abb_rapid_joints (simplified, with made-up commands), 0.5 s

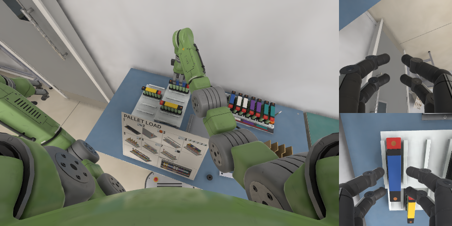R joints -14 38 34 30 135 127 -13, 645 -58 199, 0 0 -100, -95 31 0, 32, tips 18 -24 146, 18 24 146, -18 24 146, -18 -24 147. L joints 47 -12 74 86 112 162 14, 399 519 383, 38 32 -87, -65 76 0, 17, tips 18 16 146, 18 -17 147, -18 -17 146, -18 16 146. Torso joints 840. Base. Head 0 62. Camera 98 1 818, 47 0 -88, 0 -100 0
T_ROB_R: MoveAbsJ [-13.8,38.0,33.7,30.1,134.6,127.5,-13.3], v10, fine, tool0;
T_ROB_R: g_MoveTo 32.4;
T_ROB_R: Set_thumb [18.4,-24.1,146.4];
T_ROB_R: Set_index [18.4,24.3,146.5];
T_ROB_R: Set_middle [-18.4,23.7,146.2];
T_ROB_R: Set_ring [-18.4,-24.2,146.7];
T_ROB_L: MoveAbsJ [47.5,-11.8,73.6,85.5,112.0,161.7,13.6], v10, fine, tool0;
T_ROB_L: g_MoveTo 16.9;
T_ROB_L: Set_thumb [18.1,16.3,146.4];
T_ROB_L: Set_index [18.4,-16.5,146.7];
T_ROB_L: Set_middle [-18.4,-16.6,146.4];
T_ROB_L: Set_ring [-18.4,16.0,146.1];
Set_torso [840.0];
Set_base [0.0,0.0,0.0];
Set_head [0.0,62.0];

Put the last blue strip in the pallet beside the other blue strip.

T_ROB_R: MoveAbsJ [-13.7,38.6,29.7,30.8,137.2,123.2,-10.8], v50, fine, tool0;
T_ROB_R: g_MoveTo 23.7;
T_ROB_R: Set_thumb [18.4,-19.9,146.4];
T_ROB_R: Set_index [18.4,19.3,146.4];
T_ROB_R: Set_middle [-18.4,19.7,146.2];
T_ROB_R: Set_ring [-18.4,-19.0,146.7];
T_ROB_L: g_MoveTo 17.0;
T_ROB_L: Set_thumb [18.1,15.8,146.5];
T_ROB_L: Set_index [18.4,-16.6,146.6];
T_ROB_L: Set_middle [-18.4,-16.7,146.3];
T_ROB_L: Set_ring [-18.4,16.0,146.0];
Set_head [0.2,61.9];
